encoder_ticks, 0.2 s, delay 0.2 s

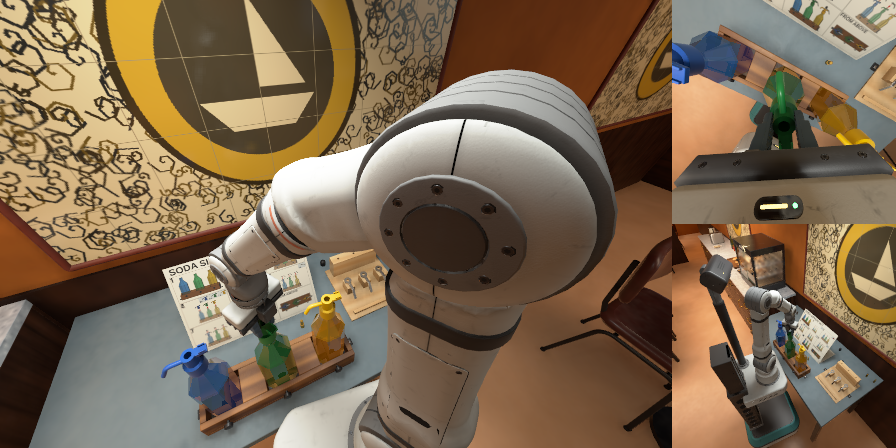R joints -39 1 136 -1 43 -1, 315 205 1043, 1 0 -100, 65 -76 1, 27. Torso joints 538. Base. Camera 4 126 1578, 73 -21 -65, -28 -96 0
1604,2056,3590,2042,2543,2032,27,538,0,0,2048

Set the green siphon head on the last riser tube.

1605,2057,3596,2043,2534,2262,67,537,0,0,2048
